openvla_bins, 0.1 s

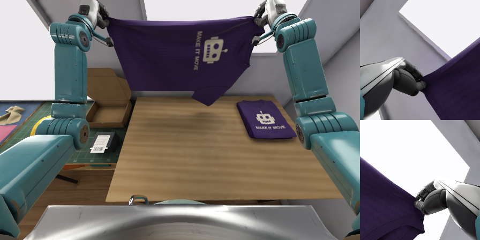R 319 -414 493, 0 -38 93, 0 -93 -38, 0, tips 18 46 121, 22 60 126, 4 59 126. L -302 -408 493, -1 -37 93, 0 93 37, 0, tips 17 -44 121, 21 -59 125, 4 -57 125. Base. Head 0 52. Camera 689, 0 -62 -79

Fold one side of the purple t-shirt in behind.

128 129 129 128 128 128 0 128 128 128 128 128 128 128 128 128 128 129 129 128 128 128 0 128 128 128 128 128 128 128 128 128 128 128 128 128 128
